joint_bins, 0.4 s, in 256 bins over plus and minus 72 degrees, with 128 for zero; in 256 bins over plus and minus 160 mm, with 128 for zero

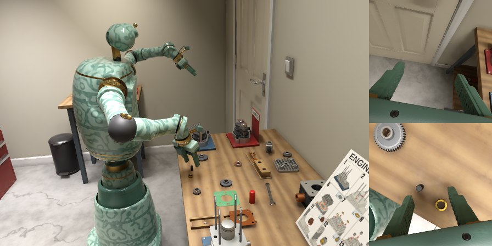R joints 78 79 -94 130 85 -66 -149, 390 -293 61, 23 21 -95, 67 -74 0, 53. L joints 46 96 -23 126 -123 72 16, 482 413 307, 70 -3 -71, -4 -100 0, 79. Torso joints 298. Base. Camera 316 -1413 691, 4 93 -37, 100 -7 -6

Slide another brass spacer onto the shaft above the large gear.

127 131 128 124 133 128 115 123 128 128 128 128 128 128 128 182 128 128 128 128
